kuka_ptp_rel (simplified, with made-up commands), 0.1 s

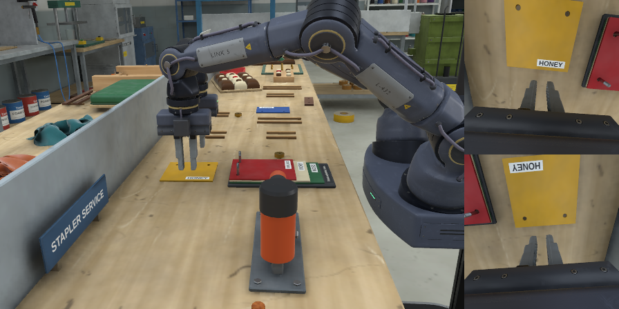R joints -15 67 27 42 -42 87 -56, 615 13 53, 0 0 -100, 100 4 0, 15. L joints -1 51 16 59 -33 78 -67, 610 162 52, 0 0 -100, -100 -4 0, 16. Torso joints 442. Base. Camera 415 1030 388, 10 -94 -34, -99 -10 -2

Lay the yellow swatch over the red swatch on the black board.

R: PTP_REL {A1 0.17, A2 0.13, A3 -0.10, A4 0.45, A5 -0.03, A6 -0.54, A7 0.15}
L: PTP_REL {A1 0.11, A2 0.26, A3 -0.12, A4 0.28, A5 -0.06, A6 -0.56, A7 0.08}
